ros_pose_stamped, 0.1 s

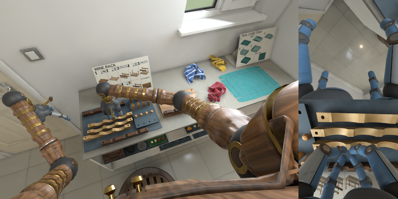R 595 74 97, 0 0 -100, 69 72 0, 16, tips 0 -18 179, 18 0 179, 0 18 179, -18 0 179. L 638 481 124, 0 0 -100, 0 -100 0, 195, tips 0 110 179, 110 0 179, 0 -110 179, -110 0 179. Base. Head -18 56. Camera 105 -20 941, 53 -17 -83, -30 -95 0
right_pose: {position: {x: 0.5953, y: 0.0744, z: 0.0967}, orientation: {x: -0.372, y: -0.928, z: -0.001, w: 0.001}}
right_gripper: {position: 0.0164}
right_thumb: {thumb_x: 0.0000, thumb_y: -0.0184, thumb_z: 0.1788}
right_index: {index_x: 0.0179, index_y: 0.0001, index_z: 0.1786}
right_middle: {middle_x: -0.0001, middle_y: 0.0176, middle_z: 0.1788}
right_ring: {ring_x: -0.0184, ring_y: -0.0001, ring_z: 0.1790}
left_pose: {position: {x: 0.6381, y: 0.4807, z: 0.1244}, orientation: {x: 1.000, y: 0.000, z: -0.001, w: 0.000}}
left_gripper: {position: 0.1954}
left_thumb: {thumb_x: 0.0000, thumb_y: 0.1098, thumb_z: 0.1788}
left_index: {index_x: 0.1097, index_y: 0.0000, index_z: 0.1789}
left_middle: {middle_x: 0.0000, middle_y: -0.1097, middle_z: 0.1788}
left_ring: {ring_x: -0.1098, ring_y: 0.0000, ring_z: 0.1788}
base: {forward: 0.0000, left: 0.0000, turn_left: 0.000}
head: {pan: -0.307, tilt: 0.979}

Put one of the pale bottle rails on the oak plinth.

right_pose: {position: {x: 0.5951, y: 0.0741, z: 0.0918}, orientation: {x: -0.372, y: -0.928, z: -0.001, w: 0.001}}
right_gripper: {position: 0.0165}
right_thumb: {thumb_x: 0.0000, thumb_y: -0.0179, thumb_z: 0.1790}
right_index: {index_x: 0.0182, index_y: 0.0001, index_z: 0.1788}
right_middle: {middle_x: 0.0000, middle_y: 0.0179, middle_z: 0.1789}
right_ring: {ring_x: -0.0178, ring_y: -0.0002, ring_z: 0.1790}
left_pose: {position: {x: 0.6380, y: 0.4808, z: 0.1243}, orientation: {x: 1.000, y: 0.000, z: -0.001, w: 0.000}}
base: {forward: -0.0001, left: 0.0000, turn_left: 0.000}
